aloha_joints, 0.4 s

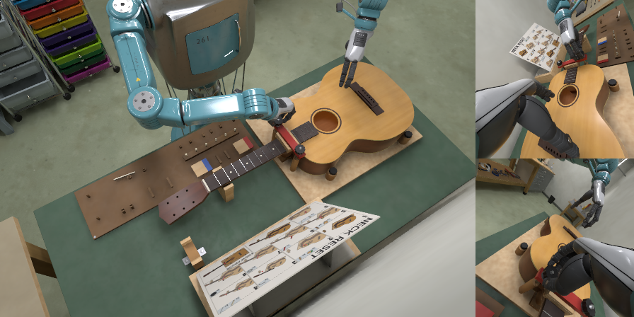R joints 87 20 -82 86 98 -59 -29, 477 38 163, -1 4 -100, 1 100 4, 22, tips 16 28 124, 24 66 126, 6 64 125. L joints 80 76 -63 113 96 -65 -9, 461 303 229, 0 0 -100, -71 71 0, 96, tips 15 12 123, 21 -106 124, 4 -106 125. Torso joints 317. Base. Camera 919 -389 1089, -38 24 -89, 52 85 0
[1.391, 1.321, -1.103, 1.975, 1.671, -1.126, -0.161, 1.00, 0.015, 0.012, 0.123, 0.021, -0.106, 0.124, 0.004, -0.106, 0.125, 1.510, 0.344, -1.428, 1.502, 1.719, -1.026, -0.501, 0.22, 0.016, 0.028, 0.124, 0.024, 0.066, 0.126, 0.006, 0.064, 0.125, 0.317, 0.000, 0.000, 0.000]

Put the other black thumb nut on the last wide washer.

[1.396, 1.320, -1.100, 1.974, 1.674, -1.132, -0.160, 1.00, 0.015, 0.012, 0.123, 0.021, -0.106, 0.124, 0.004, -0.106, 0.125, 1.531, 0.402, -1.484, 1.781, 1.177, -0.991, 0.429, 0.07, 0.018, 0.047, 0.118, 0.022, 0.055, 0.123, 0.006, 0.055, 0.122, 0.316, 0.000, 0.000, 0.000]
